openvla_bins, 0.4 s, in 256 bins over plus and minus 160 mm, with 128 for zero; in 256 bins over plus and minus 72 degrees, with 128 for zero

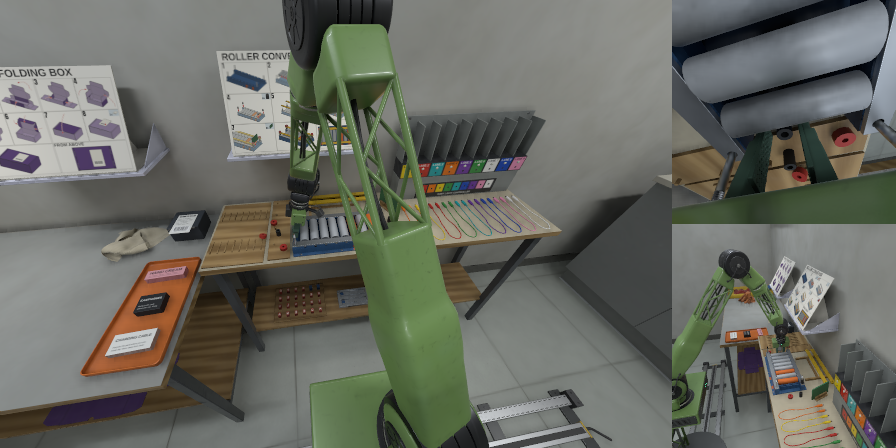R -163 37 887, -22 75 62, 14 65 -74, 32. Base. Camera 627, 0 -75 -66

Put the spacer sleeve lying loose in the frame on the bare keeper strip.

128 130 129 129 128 128 80 128 128 128
